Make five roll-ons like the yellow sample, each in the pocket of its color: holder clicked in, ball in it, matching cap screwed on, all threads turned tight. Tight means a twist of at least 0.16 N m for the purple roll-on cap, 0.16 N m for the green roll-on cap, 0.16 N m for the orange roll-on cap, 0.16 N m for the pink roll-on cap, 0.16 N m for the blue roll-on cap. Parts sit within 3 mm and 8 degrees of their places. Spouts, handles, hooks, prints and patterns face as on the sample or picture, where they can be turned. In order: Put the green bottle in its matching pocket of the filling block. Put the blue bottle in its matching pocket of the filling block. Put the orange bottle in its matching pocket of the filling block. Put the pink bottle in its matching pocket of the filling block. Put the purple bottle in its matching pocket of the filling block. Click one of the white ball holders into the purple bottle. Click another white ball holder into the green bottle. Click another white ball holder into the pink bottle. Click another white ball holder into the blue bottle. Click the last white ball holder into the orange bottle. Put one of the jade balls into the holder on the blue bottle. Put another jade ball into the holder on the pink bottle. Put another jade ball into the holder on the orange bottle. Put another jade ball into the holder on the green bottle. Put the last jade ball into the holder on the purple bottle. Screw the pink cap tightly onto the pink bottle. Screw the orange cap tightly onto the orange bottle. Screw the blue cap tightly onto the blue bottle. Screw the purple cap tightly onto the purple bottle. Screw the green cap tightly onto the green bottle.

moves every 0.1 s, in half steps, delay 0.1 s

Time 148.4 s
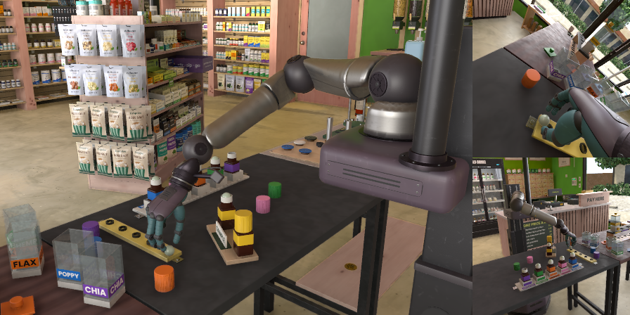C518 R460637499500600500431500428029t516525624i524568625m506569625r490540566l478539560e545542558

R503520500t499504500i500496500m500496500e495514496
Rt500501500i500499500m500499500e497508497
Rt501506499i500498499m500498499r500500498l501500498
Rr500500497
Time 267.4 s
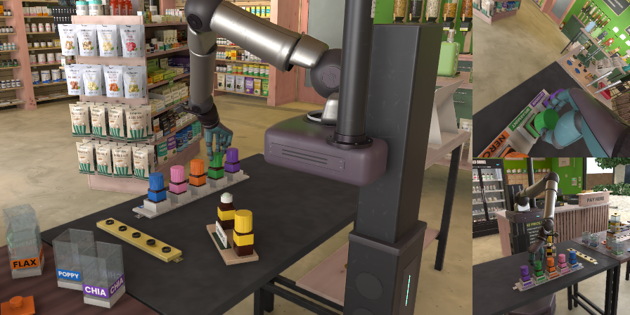C518 R483619623499600500555500583035t516522624i524571625m506571625r490543556l478542551e482503539

R499502502498640499500
R499502502498634499500
R499500502498596499500
R500500500498554499500
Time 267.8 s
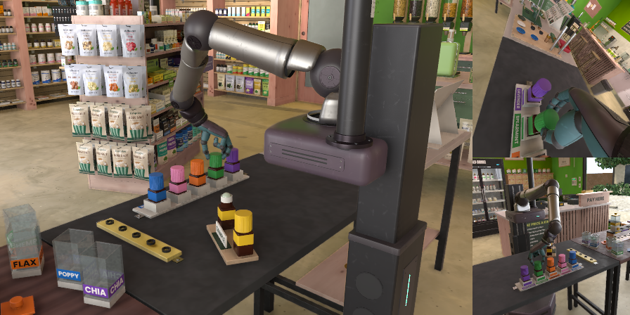C518 R483619623500600501598500520035t516522624i523571625m505571625r490543556l478542551e481515547

hold
hold
hold
hold
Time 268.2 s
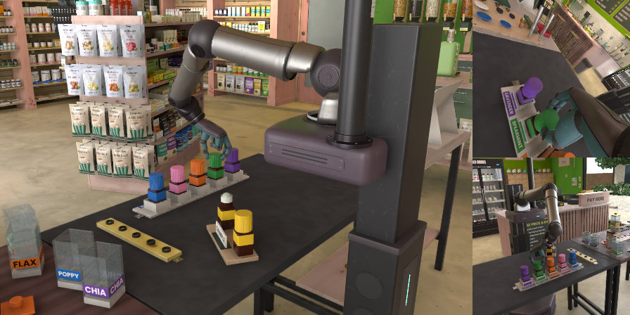C518 R482619622500600500600500496035t516522624i523571625m505572625r490543556l478542551e483519552

R502500501500498500500t500513498i500495499m500494499
R502500501500488500500t500504500i500498500m500498500
R503500500502452501500t500499500i500501500m500501500
R504500501502410501500t500497500i500503500m500503500
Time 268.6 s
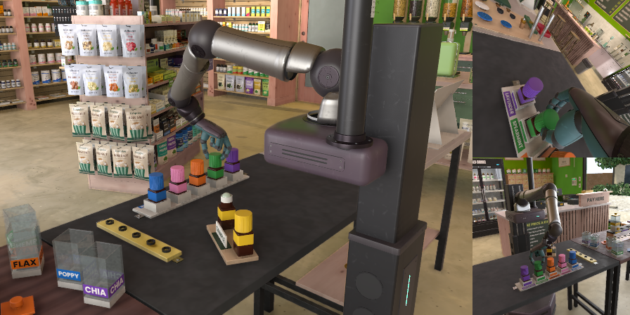C518 R482619623500600500600500498036t516521624i524571625m505572625r490543556l478542551e483519552

R504500498500376500500t500496500i500505500m500505500
R503498497500360500500t499495500i500507500m500506500r500498504l500500503e494426431
R501496498501354498500i500505500r500499504l500499503
R500496497501352498500m501502500r500498507l501498506
